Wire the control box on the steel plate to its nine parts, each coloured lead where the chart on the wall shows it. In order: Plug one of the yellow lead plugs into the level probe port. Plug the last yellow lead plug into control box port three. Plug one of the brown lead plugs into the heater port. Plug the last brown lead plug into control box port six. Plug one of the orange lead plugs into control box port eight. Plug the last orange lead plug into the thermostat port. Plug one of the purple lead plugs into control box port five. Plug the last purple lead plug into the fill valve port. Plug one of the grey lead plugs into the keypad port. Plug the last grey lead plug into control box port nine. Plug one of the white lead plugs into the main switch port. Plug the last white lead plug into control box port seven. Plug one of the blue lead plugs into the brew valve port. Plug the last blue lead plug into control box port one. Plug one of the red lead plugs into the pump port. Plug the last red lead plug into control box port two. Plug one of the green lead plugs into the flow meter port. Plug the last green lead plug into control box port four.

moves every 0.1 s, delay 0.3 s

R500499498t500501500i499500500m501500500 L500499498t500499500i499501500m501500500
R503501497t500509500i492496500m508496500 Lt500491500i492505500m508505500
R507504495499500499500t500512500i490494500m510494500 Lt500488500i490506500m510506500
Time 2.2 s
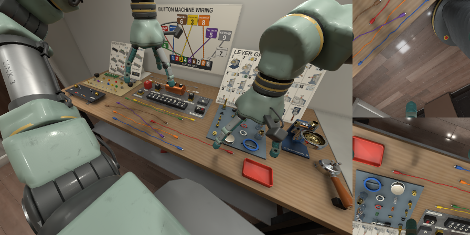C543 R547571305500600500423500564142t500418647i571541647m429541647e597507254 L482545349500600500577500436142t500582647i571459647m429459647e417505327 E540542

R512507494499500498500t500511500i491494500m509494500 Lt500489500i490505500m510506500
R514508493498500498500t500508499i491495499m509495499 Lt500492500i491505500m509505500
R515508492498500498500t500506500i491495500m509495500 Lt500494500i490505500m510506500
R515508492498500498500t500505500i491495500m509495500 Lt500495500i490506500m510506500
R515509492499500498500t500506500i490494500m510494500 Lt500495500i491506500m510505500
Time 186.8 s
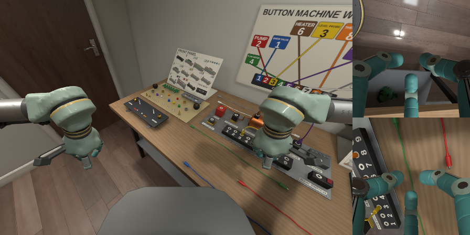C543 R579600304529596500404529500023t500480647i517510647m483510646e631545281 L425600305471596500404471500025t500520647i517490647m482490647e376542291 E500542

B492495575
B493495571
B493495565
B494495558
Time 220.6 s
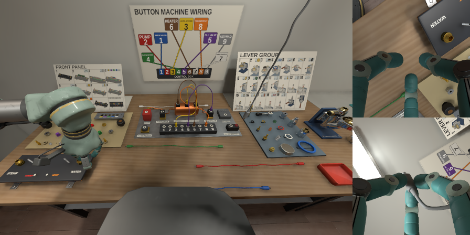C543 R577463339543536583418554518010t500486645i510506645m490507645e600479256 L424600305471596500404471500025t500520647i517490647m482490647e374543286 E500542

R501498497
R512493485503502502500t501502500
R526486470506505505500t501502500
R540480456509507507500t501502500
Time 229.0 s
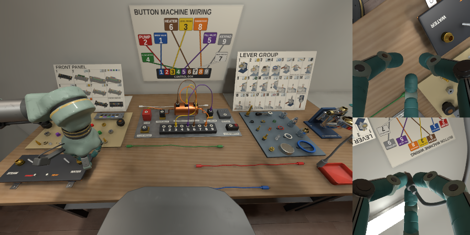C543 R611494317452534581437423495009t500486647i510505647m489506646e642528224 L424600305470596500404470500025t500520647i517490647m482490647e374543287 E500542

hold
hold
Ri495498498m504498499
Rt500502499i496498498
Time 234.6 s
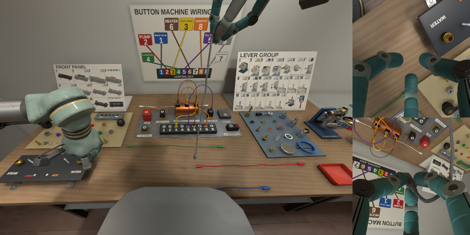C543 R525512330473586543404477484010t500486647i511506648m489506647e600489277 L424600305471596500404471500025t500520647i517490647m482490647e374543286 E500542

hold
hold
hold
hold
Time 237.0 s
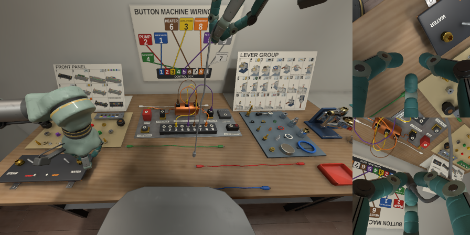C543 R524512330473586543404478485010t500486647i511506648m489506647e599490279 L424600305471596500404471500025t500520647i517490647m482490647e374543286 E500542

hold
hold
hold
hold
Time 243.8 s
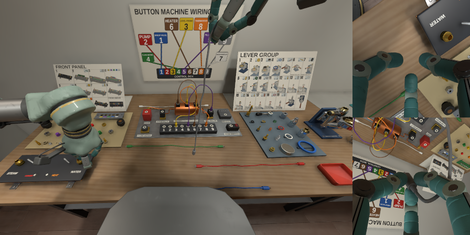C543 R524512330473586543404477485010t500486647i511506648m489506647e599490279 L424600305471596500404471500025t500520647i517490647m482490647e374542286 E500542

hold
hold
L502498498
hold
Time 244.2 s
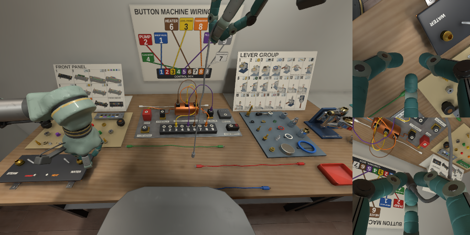C543 R524512330472586543404477485010t500486647i511506648m489506647e600490279 L424600306471596500404471500025t500520647i517490647m482490647e374543287 E500542

hold
hold
hold
hold
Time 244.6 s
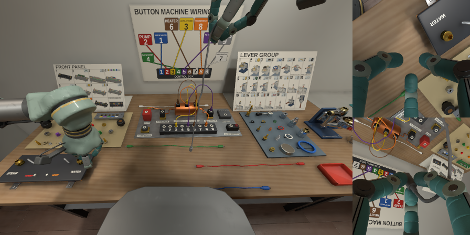C543 R524512330472586543404477485010t500486647i511506648m489506647e600490279 L425600305471596500404471500025t500520647i517490647m482490647e375542287 E500542

hold
hold
hold
hold
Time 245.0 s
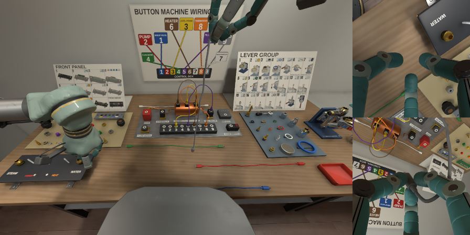C543 R524512330472586543404477485010t500486647i511506648m489506647e600490279 L425600305471596500404471500025t500520647i517490647m482490647e375542287 E500542

hold
hold
hold
hold
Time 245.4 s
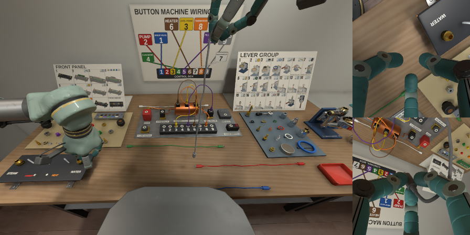C543 R524512330472586543404477485010t500486647i511506648m489506647e600490279 L425600305471596500404471500025t500520647i517490647m482490647e375542287 E500542

hold
hold
hold
hold
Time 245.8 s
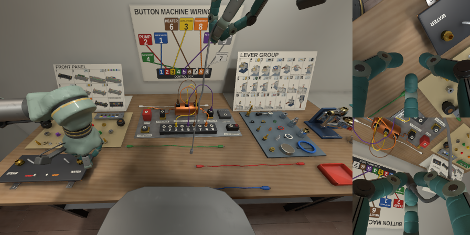C543 R524512330472586543404477485010t500486647i511506648m489506647e600490279 L425600305471596500404471500025t500520647i517490647m482490647e375542287 E500542

hold
hold
hold
hold
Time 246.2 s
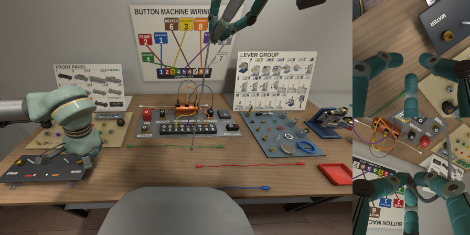C543 R524512330472586543404477485010t500486647i511506648m489506647e600490279 L425600305471596500404471500025t500520647i517490647m482490647e375542287 E500542

hold
hold
hold
hold
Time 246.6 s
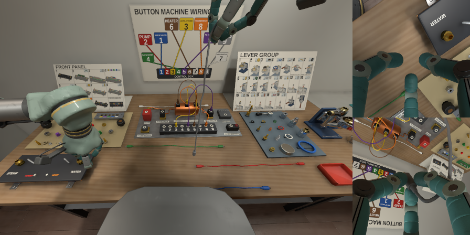C543 R524512330472586543404477485010t500486647i511506648m489506647e600490279 L425600305471596500404471500025t500520647i517490647m482490647e375542287 E500542

hold
hold
hold
hold
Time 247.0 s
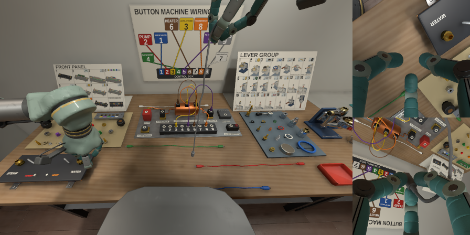C543 R524512330472586543404477485010t500486647i511506648m489506647e600490279 L425600305471596500404471500025t500520647i517490647m482490647e375542287 E500542

hold
hold
hold
hold
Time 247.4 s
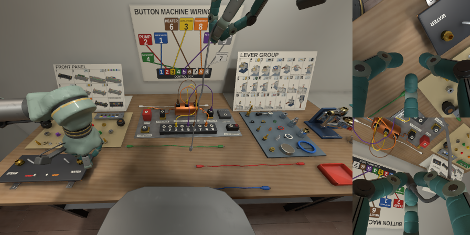C543 R524512330472586543404477485010t500486647i511506648m489506647e600490279 L425600305471596500404471500025t500520647i517490647m482490647e375542287 E500542

L500499500
hold
hold
hold
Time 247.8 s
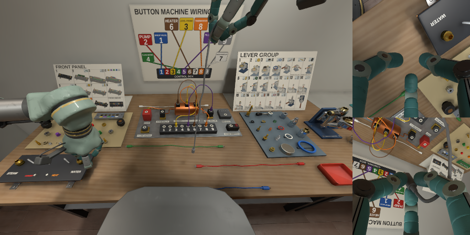C543 R524512330472586543404477485010t500486647i511506648m489506647e600490279 L425600305471596500404471500025t500520647i517490647m482490647e375542287 E500542

hold
hold
hold
hold
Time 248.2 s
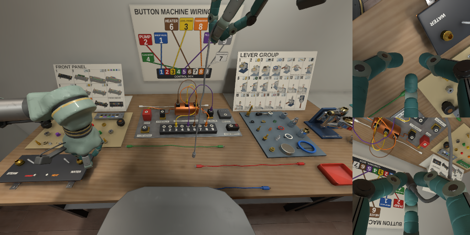C543 R524512330472586543404477485010t500486647i511506648m489506647e600490279 L425600306471596500404471500025t500520647i517490647m482490647e375542287 E500542

hold
hold
hold
hold
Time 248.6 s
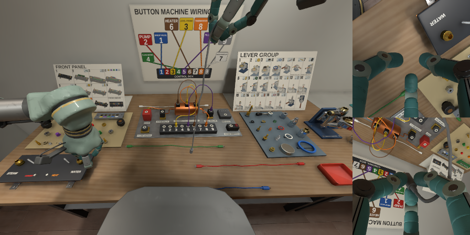C543 R524512330472586543404477485010t500486647i511506648m489506647e600490279 L425600306471596500404471500025t500520647i517490647m482490647e375542287 E500542

hold
hold
hold
hold
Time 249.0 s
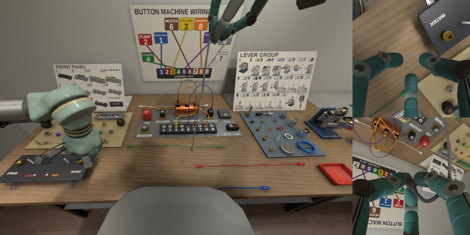C543 R524512330472586543404477485010t500486647i511506648m489506647e600490279 L425600306471596500404471500025t500520647i517490647m482490647e375542287 E500542

hold
hold
hold
hold
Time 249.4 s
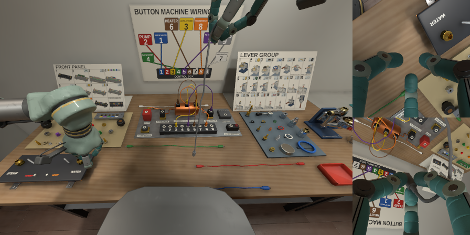C543 R524512330472586543404477485010t500486647i511506648m489506647e600490279 L425600306471596500404471500025t500520647i517490647m482490647e375542287 E500542

hold
hold
hold
hold
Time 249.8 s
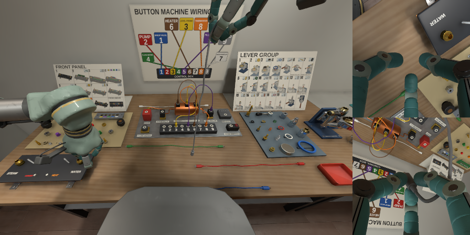C543 R524512330472586543404477485010t500486647i511506648m489506647e600490279 L425600306471596500404471500025t500520647i517490647m482490647e375542287 E500542

hold
hold
hold
hold
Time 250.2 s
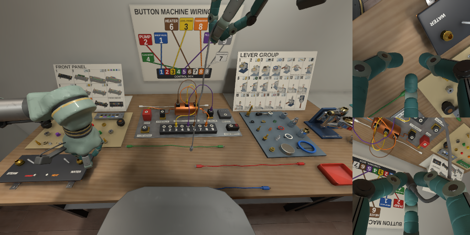C543 R524512330472586543404477485010t500486647i511506648m489506647e600490279 L425600306471596500404471500025t500520647i517490647m482490647e375542287 E500542

hold
hold
hold
hold
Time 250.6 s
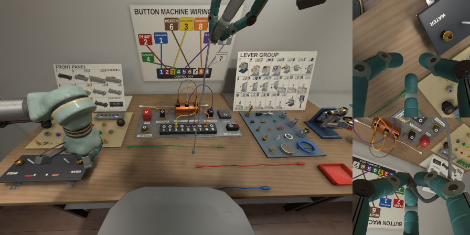C543 R524512330472586543404477485010t500486647i511506648m489506647e600490279 L425600306471596500404471500025t500520647i517490647m482490647e375542287 E500542

hold
hold
hold
hold
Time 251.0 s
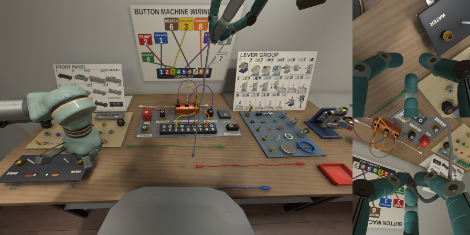C543 R524512330472586543404477485010t500486647i511506648m489506647e600490279 L425600306471596500404471500025t500520647i517490647m482490647e375542287 E500542

hold
hold
hold
hold
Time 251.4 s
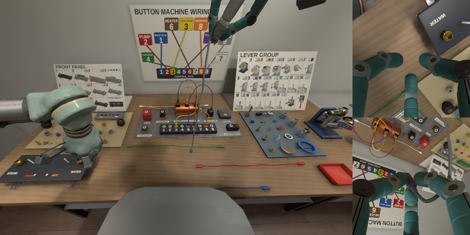C543 R524512330472586543404477485010t500486647i511506648m489506647e600490279 L425600306471596500404471500025t500520647i517490647m482490647e375542287 E500542

hold
hold
hold
hold
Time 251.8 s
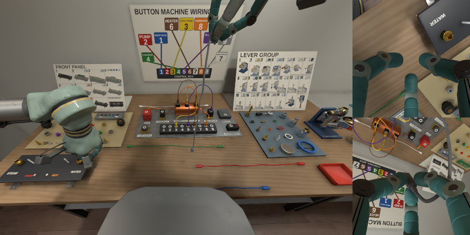C543 R524512330472586543404477485010t500486647i511506648m489506647e600490279 L425600306471596500404471500025t500520647i517490647m482490647e375542287 E500542

hold
hold
hold
hold
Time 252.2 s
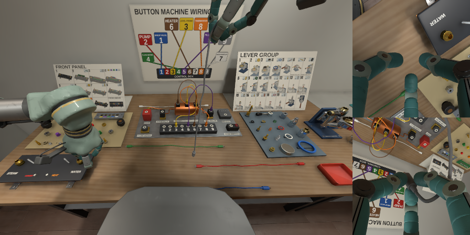C543 R524512330472586543404477485010t500486647i511506648m489506647e600490279 L425600306471596500404471500025t500520647i517490647m482490647e375542287 E500542

hold
hold
hold
hold
